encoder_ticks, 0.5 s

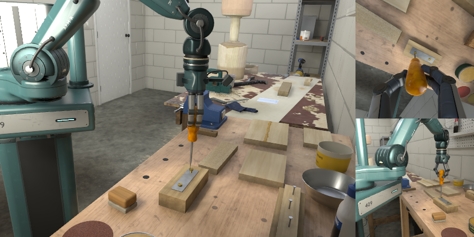R joints -31 -41 28 93 0 58 88, 290 413 187, 0 0 -100, 96 -27 0, 19, tips 0 -17 121, 10 18 122, -10 15 122. Torso joints 745. Camera 890 146 417, -88 33 -33, 34 94 3
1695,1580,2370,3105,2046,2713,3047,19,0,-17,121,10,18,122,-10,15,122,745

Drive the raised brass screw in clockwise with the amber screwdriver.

1750,1514,2385,3072,2048,2733,2401,5,0,6,109,10,-3,114,-10,-2,115,746
